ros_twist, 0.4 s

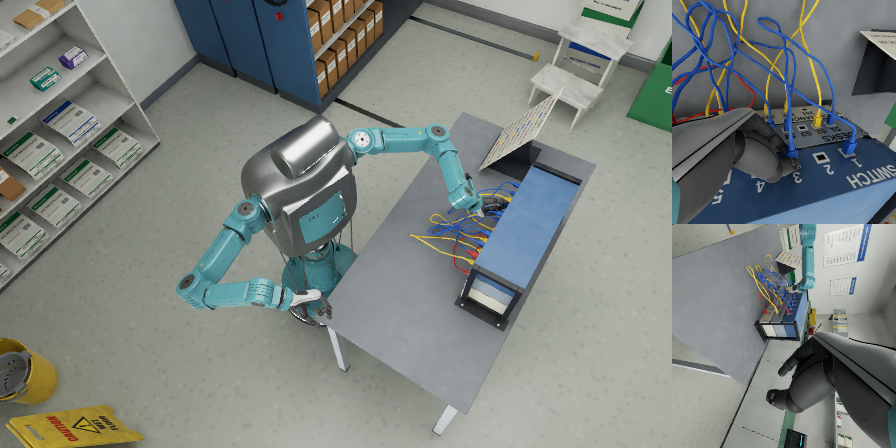R 514 -270 1190, 65 0 -76, 1 100 1, 14, tips 15 26 124, 15 68 126, 6 44 74. L 537 543 1014, 50 86 -11, 3 10 99, 1, tips 18 -36 124, 15 -60 126, 6 -44 68. Base. Camera 990 -451 2526, -45 27 -85, 62 78 -9

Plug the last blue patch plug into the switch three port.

right_twist: {linear: {x: 0.000, y: 0.000, z: 0.000}, angular: {x: 0.00, y: 0.00, z: 0.00}}
right_gripper: {position: 0.014}
right_thumb: {thumb_x: 0.000, thumb_y: 0.000, thumb_z: 0.000}
right_index: {index_x: 0.000, index_y: 0.000, index_z: 0.000}
right_middle: {middle_x: 0.000, middle_y: 0.000, middle_z: 0.000}
left_twist: {linear: {x: -0.022, y: 0.003, z: -0.006}, angular: {x: 0.21, y: -0.09, z: -0.22}}
left_gripper: {position: 0.011}
left_thumb: {thumb_x: -0.001, thumb_y: 0.010, thumb_z: 0.000}
left_index: {index_x: -0.001, index_y: -0.009, index_z: 0.001}
left_middle: {middle_x: 0.000, middle_y: 0.002, middle_z: 0.010}
cmd_vel: {linear: {x: 0.000, y: 0.000}, angular: {z: 0.000}}
